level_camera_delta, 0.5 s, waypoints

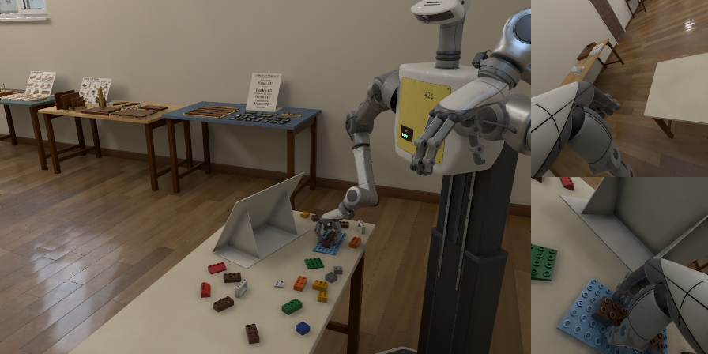R 242 887 1645, -1 100 0, -91 -1 41, 39, tips 14 23 134, 26 78 136, 7 78 135, -11 46 62. L 317 250 748, 0 100 0, 95 0 32, 104, tips 9 10 133, 25 -112 135, 6 -113 135, -11 -113 131. Base. Camera 917, -1 34 94, 100 2 0

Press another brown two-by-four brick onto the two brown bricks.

R500500500500500500516t499492500i500508500m500509500r501497509 L500500500 B500500500
